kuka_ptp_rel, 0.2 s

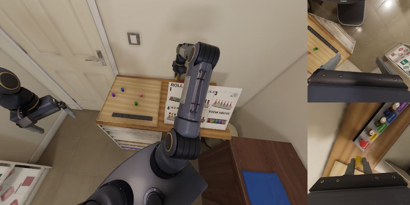R joints 36 39 -5 64 -13 65 -117, 464 -571 139, 0 1 -100, -99 14 0, 22. L joints -16 13 4 95 -20 79 25, 413 166 324, 0 0 -100, 0 100 0, 110. Torso joints 587. Base. Head -35 55. Camera 32 -43 740, 47 -33 -82, -58 -82 0

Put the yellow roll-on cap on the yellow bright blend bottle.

R: PTP_REL {A1 6.89, A2 -0.90, A3 3.54, A4 -0.38, A5 -1.75, A6 -0.28, A7 -21.51}
R: GRIP(0.1)
